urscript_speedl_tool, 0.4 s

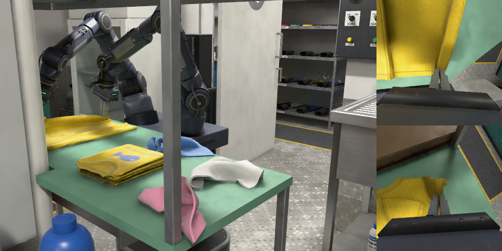R -579 319 1390, -46 89 -2, -40 -19 90, 5. L -352 363 1576, -16 97 17, -71 -24 66, 3. Base. Camera 1267, 0 26 97, 100 0 0

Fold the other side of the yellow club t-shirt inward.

speedl(in_tool([-0.012, -0.078, -0.053, -0.16, 0.33, -0.41]), a=5) # right
rq_move(240) # right
speedl(in_tool([0.002, -0.034, -0.019, -0.27, -0.02, 0.02]), a=5) # left
rq_move(255) # left
set_base([0.000, 0.000, 0.000])
